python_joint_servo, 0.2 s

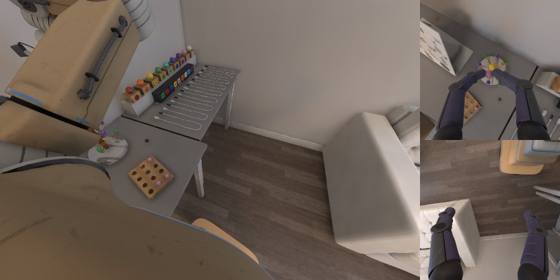R joints -22 139 31 114 -68 38 55, 340 -376 302, 0 0 -100, 0 100 0, 126, tips 0 -74 146, 0 74 147. L joints 115 8 80 101 59 32 5, 175 673 313, -33 37 -87, 75 66 0, 10, tips 0 12 146, 0 -14 146. Torso joints 482. Base. Head 32 50. Camera 88 41 586, 54 34 -77, 53 -85 0
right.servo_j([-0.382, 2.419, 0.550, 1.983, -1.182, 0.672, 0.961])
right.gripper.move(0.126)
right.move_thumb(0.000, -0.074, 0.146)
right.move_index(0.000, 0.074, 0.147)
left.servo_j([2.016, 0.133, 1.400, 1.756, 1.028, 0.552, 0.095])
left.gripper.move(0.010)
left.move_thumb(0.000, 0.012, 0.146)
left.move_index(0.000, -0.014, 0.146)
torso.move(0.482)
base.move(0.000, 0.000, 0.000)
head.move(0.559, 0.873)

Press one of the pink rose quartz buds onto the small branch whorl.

left.servo_j([2.007, 0.211, 1.351, 1.801, 1.067, 0.277, -0.346])
left.gripper.move(0.000)
left.move_thumb(0.000, -0.005, 0.138)
left.move_index(0.000, 0.012, 0.133)
head.move(0.557, 0.873)
